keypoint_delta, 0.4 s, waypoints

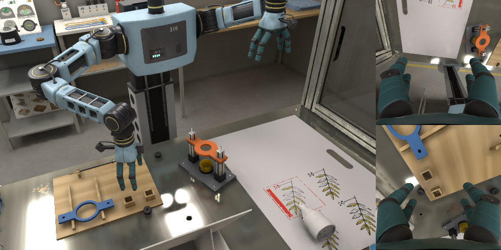R -207 679 710, 1 100 2, 3 -2 100, 92, tips 19 -54 131, 19 54 131, -19 54 131, -19 -54 131. L 260 387 972, 0 100 0, -87 0 -49, 112, tips 19 66 131, 19 -66 131, -19 -66 131, -19 66 131. Base. Camera 794, -2 57 82, 100 4 0

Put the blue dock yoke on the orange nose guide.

R352546430546499502451502494t500500500i500501500m500501500r500500500 L500500500500500500500500500 B500500500
